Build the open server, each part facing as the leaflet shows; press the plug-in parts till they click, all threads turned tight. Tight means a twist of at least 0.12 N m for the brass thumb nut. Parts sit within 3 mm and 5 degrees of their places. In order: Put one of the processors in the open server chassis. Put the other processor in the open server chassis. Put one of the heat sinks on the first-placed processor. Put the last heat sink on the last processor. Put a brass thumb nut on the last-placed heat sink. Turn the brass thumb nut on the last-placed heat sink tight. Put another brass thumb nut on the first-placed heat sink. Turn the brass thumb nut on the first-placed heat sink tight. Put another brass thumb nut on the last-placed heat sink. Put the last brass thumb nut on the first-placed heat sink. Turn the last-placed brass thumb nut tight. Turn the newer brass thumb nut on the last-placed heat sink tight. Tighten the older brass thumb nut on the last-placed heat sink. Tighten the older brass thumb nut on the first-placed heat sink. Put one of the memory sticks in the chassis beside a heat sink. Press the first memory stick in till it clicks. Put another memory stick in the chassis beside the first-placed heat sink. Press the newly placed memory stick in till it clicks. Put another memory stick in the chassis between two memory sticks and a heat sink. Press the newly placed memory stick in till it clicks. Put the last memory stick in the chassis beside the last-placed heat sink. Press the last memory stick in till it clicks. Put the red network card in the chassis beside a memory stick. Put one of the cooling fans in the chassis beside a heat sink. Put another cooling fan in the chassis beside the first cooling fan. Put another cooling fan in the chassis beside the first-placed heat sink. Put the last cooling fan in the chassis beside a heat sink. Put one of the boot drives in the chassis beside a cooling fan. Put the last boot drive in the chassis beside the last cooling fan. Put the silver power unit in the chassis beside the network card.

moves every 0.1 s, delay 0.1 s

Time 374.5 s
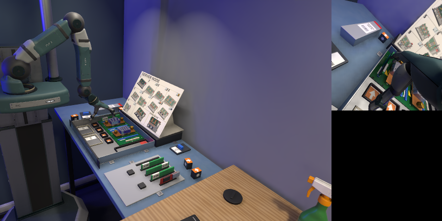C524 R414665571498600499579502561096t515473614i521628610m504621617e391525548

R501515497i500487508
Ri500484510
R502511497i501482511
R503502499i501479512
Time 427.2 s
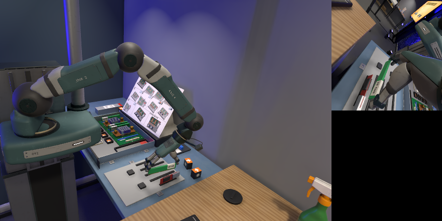C524 R511647437495599514407500464096t515477617i522617618m504609621e474535431

R509482465500509500500
R505488477500506500500i499483506
R502495491499503500500
hold
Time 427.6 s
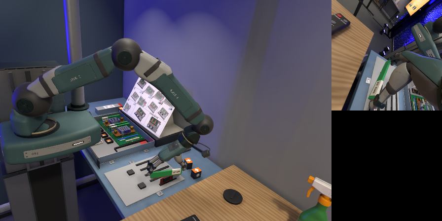C524 R514640424497599515403500476096t515477617i522616618m504609621e473533423

R500500502
Rt500510503
hold
hold
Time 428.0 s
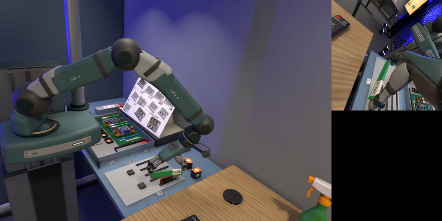C524 R514640424497599514403500476096t516478617i522617618m504609621e473533424

hold
B499500502
B495500509
B488500521
R499499502 B482499533
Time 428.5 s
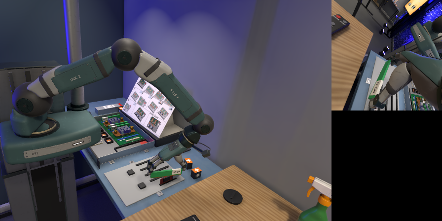C524 R514640427496599514403500474096t516478617i522617618m504609621e472533427

B476499543
Rt498509503 B471499551
B467498559
R499499502 B464498568
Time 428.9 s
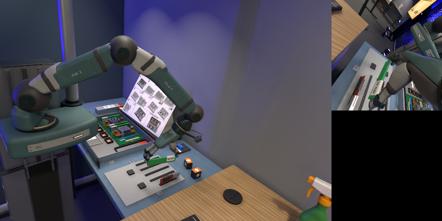C524 R506640452494599514408500462096t515478617i522617618m504609621e464533449

B460497572
B457497576
Rt500508503 B456497578
B456497579
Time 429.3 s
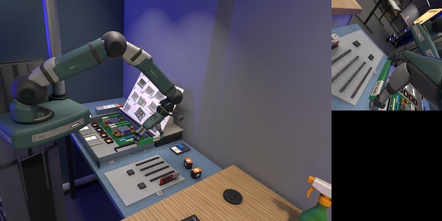C524 R487640491492599512418500442096t514478617i522617618m504609621e446533479

Ri499482506 B456496579
B457497578
B459497572
B461497568
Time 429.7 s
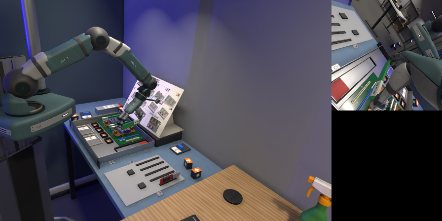C524 R454640530489599509436500423096t515477617i522616618m504609621e422533504

B465497562
B469498554
B475498544
R502500498 B480499534
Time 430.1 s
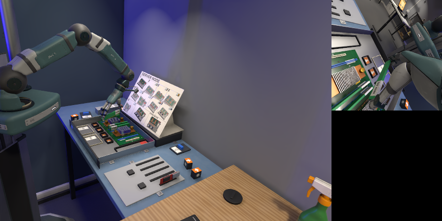C524 R430640548488599507449500414096t515477617i522616618m504609621e400533519

B486499525
R502500498 B492499515
R502500498t501508502i499481506
hold
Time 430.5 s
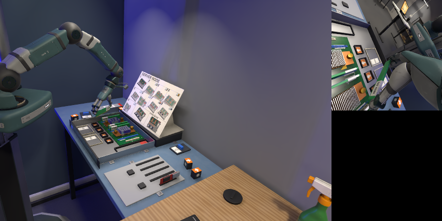C524 R420640554487599507454500411096t515478617i522616618m504609621e393533522

R502500499
hold
R500500500500500500500
R500500500
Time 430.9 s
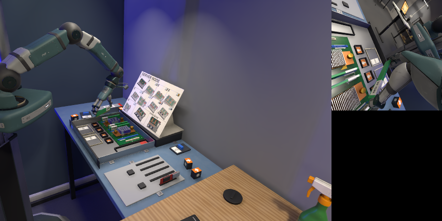C524 R420640554487599507454500411096t516478617i522617618m504609621e394533522

hold
hold
R503493498504497501500
R507487496509493503500t498506502
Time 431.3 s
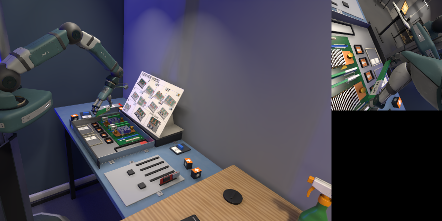C524 R420640554487599507455500411096t516478617i522617618m504609621e394532521

R511489492515487504500
R515496490519482504500
R516500490521479503500
R517500491520477501500
